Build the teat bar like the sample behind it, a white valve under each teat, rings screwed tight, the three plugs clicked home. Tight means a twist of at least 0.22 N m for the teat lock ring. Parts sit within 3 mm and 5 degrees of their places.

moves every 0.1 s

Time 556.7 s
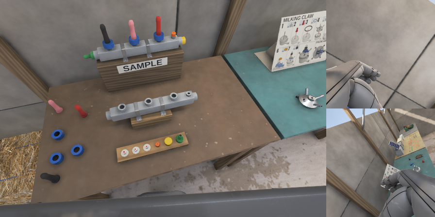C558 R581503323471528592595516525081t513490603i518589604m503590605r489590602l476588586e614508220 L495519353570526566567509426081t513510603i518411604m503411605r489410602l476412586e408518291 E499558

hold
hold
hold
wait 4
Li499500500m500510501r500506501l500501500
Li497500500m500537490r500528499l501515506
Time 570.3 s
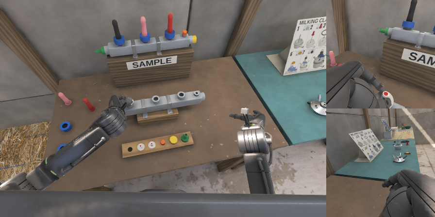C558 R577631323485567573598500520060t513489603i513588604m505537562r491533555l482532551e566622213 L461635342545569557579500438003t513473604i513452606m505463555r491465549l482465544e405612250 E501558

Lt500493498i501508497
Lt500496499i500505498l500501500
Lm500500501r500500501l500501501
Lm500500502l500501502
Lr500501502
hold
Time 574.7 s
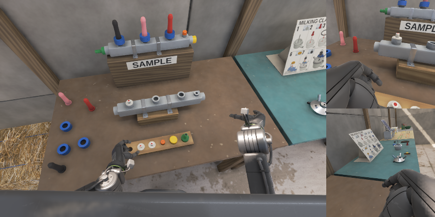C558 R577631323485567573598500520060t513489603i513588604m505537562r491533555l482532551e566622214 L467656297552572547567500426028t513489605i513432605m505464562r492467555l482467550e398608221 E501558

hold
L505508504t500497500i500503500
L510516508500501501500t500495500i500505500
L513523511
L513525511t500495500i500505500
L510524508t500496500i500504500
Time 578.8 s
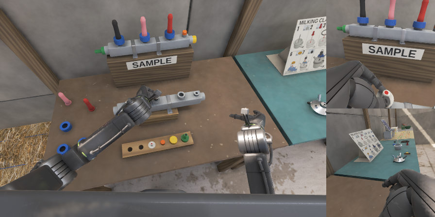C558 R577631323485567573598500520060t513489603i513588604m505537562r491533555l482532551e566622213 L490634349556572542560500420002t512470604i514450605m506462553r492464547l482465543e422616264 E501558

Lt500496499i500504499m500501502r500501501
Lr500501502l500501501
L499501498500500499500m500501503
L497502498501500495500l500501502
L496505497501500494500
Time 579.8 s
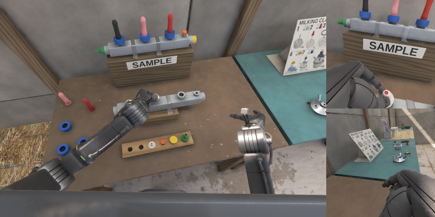C558 R577631323485567573598500520060t513489603i513588604m505537562r491533555l482532551e566622213 L489638348560568542560497420002t512471604i513450605m506463556r492465549l482466545e421617261 E501558

L500507499
L500504499
hold
hold
L500500498t500497500i501504499r500500501
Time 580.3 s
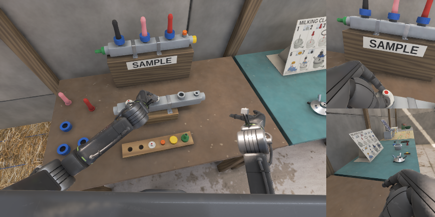C558 R577631323485567573598500520060t513489603i513588604m505537562r491533555l482532551e566622213 L489640349560568542560497420002t512471604i513449605m506463556r492465549l482466545e421617260 E501558

L499500498t500499500i500501500r500500501
L499499498t500501500i500499500r500500499
L498498498t499502500r500500499
L495494495t499503500i499498500
L491490491t500503500i500498500e487496497
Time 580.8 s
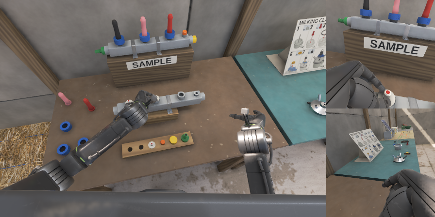C558 R577631323485567573598500520060t513489603i513588604m505537562r491533555l482532551e566622213 L488639347559568542560497420005t512473605i513447605m506463556r492465549l482466545e420617259 E501558

L488492480t500506500i500494500m500500501r500500501l500500501e482496489
L486498469500501500500t500511500i500489500m500501503r500500503
L487508457500502501500t500514500i499487500m500500504l500500502
L488515448500502502500m500500505r499500503
L490520444500503502500e478498458
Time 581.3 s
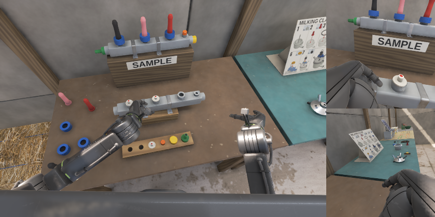C558 R577631323485567573598500520060t513489603i513588604m505537562r491533555l482532551e566622213 L483641333559569541558498419026t512487605i512433605m506463561r491465552l481466547e413616250 E501558

L491522442500503502500i500499500r500500502l500500501e478495458
L491524442500504503500l500500501
L491525442
L493524444499503502500r500501501l501500501
L494523449499503502500r500502502l501501502e488491465
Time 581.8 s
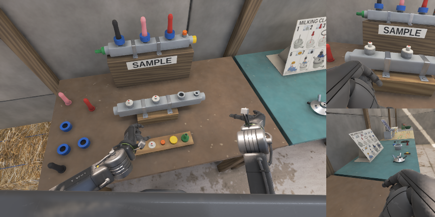C558 R577631323485567573598500520060t513489603i513588604m505537562r491533555l482532551e566622214 L479651310559571538555500416028t512489605i512433605m506463562r492465554l482466549e405614232 E501558

L497521460e492493474
L499519472
L500513484
hold
hold
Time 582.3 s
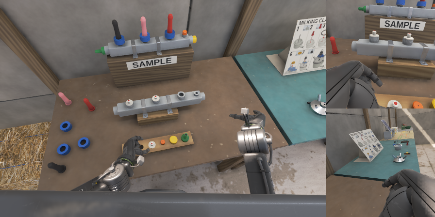C558 R577631323485567573598500520060t513489603i513588604m505537562r491533555l482532551e566622214 L479657301559572537554500416028t512489605i512433605m506463562r492467556l482467550e403612225 E501558

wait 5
L500500500
hold
hold
L506507504t500495500i500505500
L512515507501501500500
L515522509t500495500i500506500
L515525509t500495500i500506500
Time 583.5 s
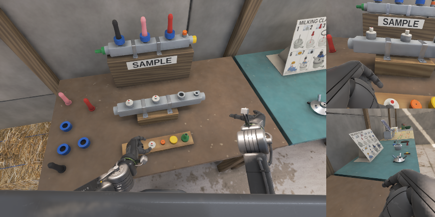C558 R577631323485567573598500520060t513489603i513588604m505537562r491533555l482532551e566622214 L482661303559572537553500415021t512484605i512438606m506463562r492467556l482467550e407615226 E501558

L512523507t500496500i500506500
L508519504t500496500i500506500
L504514502t500496500i500506500
L502509501t500495500i501506500
Lt500495500i501506500
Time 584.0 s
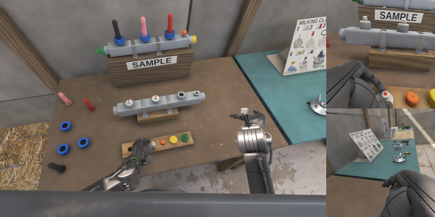C558 R577631323485567573598500520060t513489603i513588604m505537562r491533555l482532551e566622214 L485668305559572537553501415011t512478605i513447606m506463562r492467556l482467550e412618227 E501558

Lt500495500i501506500
Lt500495500i500506500
L500500499t500495500i500503500
Lt500498500i500503499
Lt500495498i501508497r500500499
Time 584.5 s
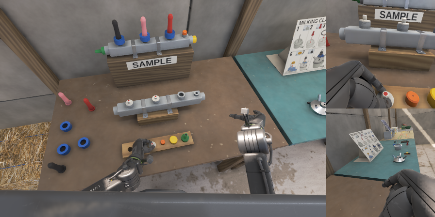C558 R577631323485567573598500520060t513489603i513588604m505537562r491533555l482532551e566622214 L485669305559572537553500415004t513473605i513451606m506463562r492467556l482467550e413618227 E501558

Lt500491497i502513496m500500498r500500498l500500498
Lt501488496i503515495m500500497r500500497
Ll501500498
Lt501488496m500500497r500500498l501500498
L500496499r500500498e497499503
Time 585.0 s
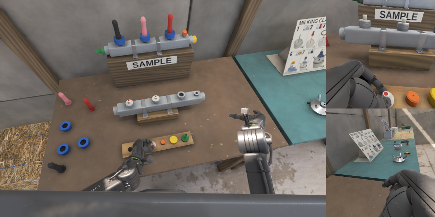C558 R577631323485567573598500520060t513489603i513588604m505537562r491533555l482532551e566622214 L485669305559572537553500415002t513473604i515452606m506463559r492467553l483467548e413618227 E501558

L500490499m500500497r500500498l500500498e495498503
L500482499t501490497i500512495r500500498l500500498e493497503
L500476499t501494498i499508497m500500497r500500498e493496502
L504470505t502495499i500506498r500499498l500499499e495498507
L510464514t502494498m500500499r500499499
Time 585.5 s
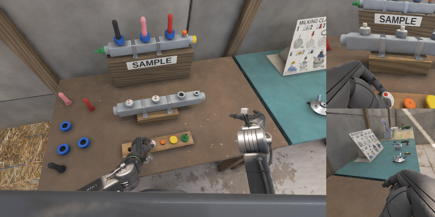C558 R577631323485567573598500520060t513489603i513588604m505537562r491533555l482532551e566622214 L485662305559572537553500415004t513474605i513453606m506463555r492467550l482467545e410617228 E501558

L518461526500501500500t501493498m500500501r500498500
L525461537500502500500
L530462544500503500500e525510545
L533463547501503500500e529508550
L534464549501503500500t501492498i501507497
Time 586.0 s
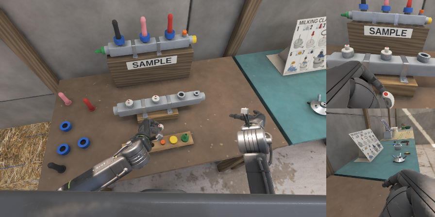C558 R577631323485567573598500520060t513489603i513588604m505537562r491533555l482532551e566622214 L495646320560572536551500414003t513474604i514453606m506463556r492465550l482466545e418620242 E501558

L534465549500503500500t501493499i501506498
L535467550500504500500t501492498i501507497
L535471551t501491498i501509497m500500499r499500499e537493551
L535477551500503500500t501490497i501510497l500499499e537489549
L534484550t501489496i502511496m500499498r500499498e537486545
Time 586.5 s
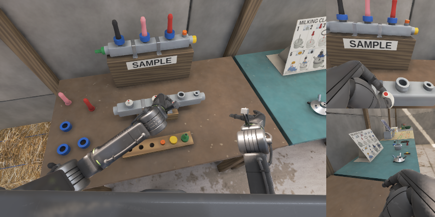C558 R577631323485567573598500520060t513489603i513588604m505537562r491533555l482532551e566622213 L509634341561572533547501412003t513474605i514453606m506463555r491465549l482466545e432619263 E501558

L530491544500502500500t501488496i502512495l500499498
L524499535t501487496i502513495m500499498r500499498
L516503523501501500500
hold
R499499499 L502502504
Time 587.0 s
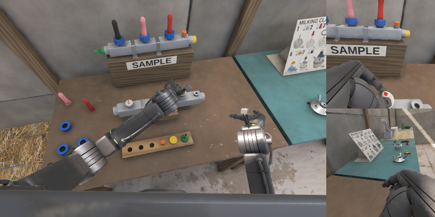C558 R577631323485567573598500520060t513489603i513588604m505537562r491533555l482532551e565622213 L518633354561572532545501411003t513473604i513453606m506462553r492464547l482465543e443615273 E501558

Lt500491498i501509497
Lt500495499i501506498m500501501r500500501l500500501
Lt500494498m500501502r500501502l500501501
Ll501501502
Lm500500502
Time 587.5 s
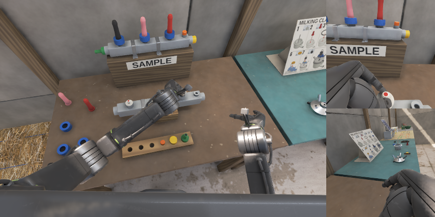C558 R577631323485567573598500520060t513489603i513588604m505537562r491533555l482532551e566622213 L519634355561572532545501411004t513474604i513453606m506463554r492465549l482466544e443615273 E501558

hold
L499499498
hold
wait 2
L498502500
L497504502
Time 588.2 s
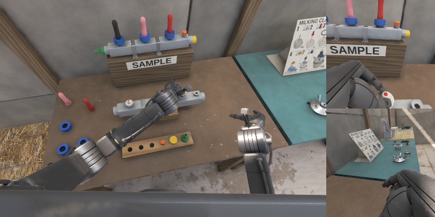C558 R577631323485567573598500520060t513489603i513588604m505537562r491533555l482532551e566622213 L518634355561572532545501411004t513474604i513453606m506463556r492465549l482466545e443615273 E501558

L497507502
L498508501
L499510499
L499510499
L499509499
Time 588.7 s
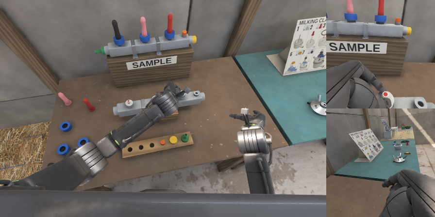C558 R577631323485567573598500520060t513489603i513588604m505537562r491533555l482532551e566622213 L518638355561572532545501411004t513474604i513452606m506463556r492465549l482466545e443616273 E501558

L499508499
hold
L500503498
hold
hold
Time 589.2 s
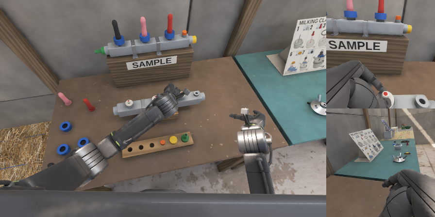C558 R577631323485567573598500520060t513489603i513588604m505537562r491533555l482532551e566622213 L518640355561572532545501411003t513473604i513452606m506463556r492465549l482466545e443616272 E501558

Lr500500501
Lt501493498i501509497
Lt501496500i501505499r499500500
L499499498t500501500i501500500r500500499
Li500499500
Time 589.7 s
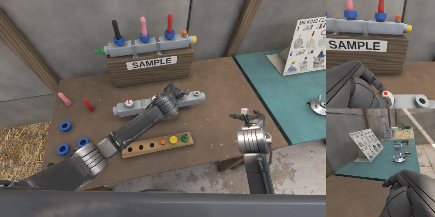C558 R577631323485567573598500520060t513489603i513588604m505537562r491533555l482532551e566622213 L518640355561572532545501411005t513474604i514451606m506463556r491465549l482466545e443616272 E501558

L498498499t500502500i500499500
L495495497t499503500i499498500
L490489495t500504500
L480484492500498500500t500509500i499490499m500500502r500500502l500500501e481501497
L466480492500495499500t500513500i500485499m500499503r500501504l500500502e474501494
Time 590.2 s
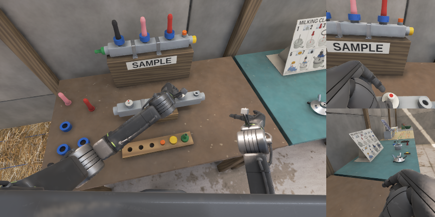C558 R577631323485567573598500520060t513489603i513588604m505537562r491533555l482532551e566622213 L514636353561572533546501411014t513480604i513445606m506463557r492465550l482466545e440616271 E501558

L452481493501491499500t500517500i500482499m499499503l500500503e467502489
L440485495501488499500i500487500m499501504r500501504e464502484
L433491497502485499500t500506500e464502480
L429495499502483499500t500501500i500497500m500501503l500500501e466501478
L428499500502481499500r500500501e469500477
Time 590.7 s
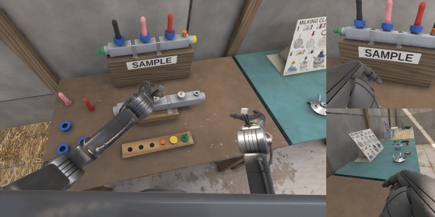C558 R577631323485567573598500520060t513489603i513588604m505537562r491533555l482532551e566622213 L489632353555571545562501421035t513494604i513428606m505463562r492466555l482466548e427617265 E501558

L428502500502479499500e472500477
L428505499502478499500l500501501e475499476
L428507498502477499500l500501502e478499476
L429509497502477499500l500501501e480499476
L429512495502477499500e482499476
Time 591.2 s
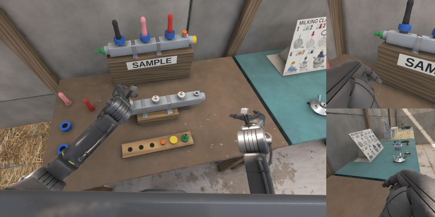C558 R577631323485567573598500520060t513489603i513588604m505537562r491533555l482532551e566622213 L460634353540569561582502443035t513494604i513428605m505463562r492466555l482467550e416617255 E501558

L430514493502477499500e484499476
L430517491502477499500e486499477
L431519490502478499500e487498478
L432521489502479499500e489498479
L433524489502480499500e490497481
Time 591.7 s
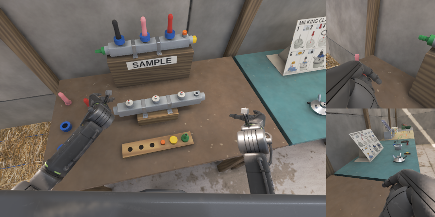C558 R577631323485567573598500520060t513489603i513588604m505537562r491533555l482532551e566622213 L431642350522566572596501470035t513494604i513428605m505463562r492466555l482467550e410616246 E501558

L434527488502481499500e491497483
L436529489501483499500e492497486
L440530491501485499500e494498490
L449530494501488500500e497499495
L462527497501491500500
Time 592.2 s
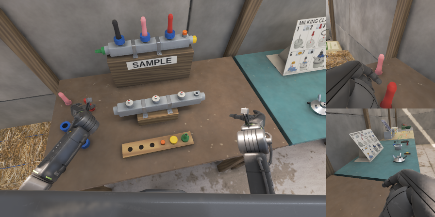C558 R577631323485567573598500520060t513489603i513588604m505537562r491533555l482532551e566622214 L407653347507565576600499491035t513494604i513428605m505463562r492466555l482467550e407615240 E501558

L476520500
L488512500500497500500
hold
hold
hold
hold
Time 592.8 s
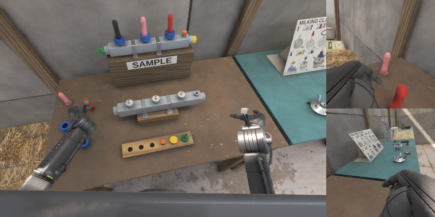C558 R577631323485567573598500520060t513489603i513588604m505537562r491533555l482532551e566622213 L402658347504565576600500495035t513494604i513428605m505463562r492466555l482467550e407615241 E501558

hold
hold
L502498500
hold
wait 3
L500506507t500495500i500505500
